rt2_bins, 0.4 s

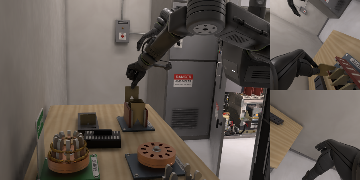R 466 -326 1130, 0 0 -100, 100 0 0, 81, tips 13 -10 103, 18 89 104, 3 90 105, -11 90 102, -24 88 86. L 515 43 1006, 35 5 -94, -36 93 -9, 0, tips 12 -35 105, 14 -45 106, 6 -38 53, -8 -36 48, -18 -35 43. Base. Camera 451 1049 1220, 5 -97 -22, -100 -6 4

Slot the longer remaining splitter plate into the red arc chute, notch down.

0 128 128 128 128 128 128 0 128 128 128 128 128 128 128 128 128 128 128 128 128 128 128 127 128 128 128 128 128 255 128 128 128 128 128 128 128 128 128 128 128 128 128 128 128 128 128 128
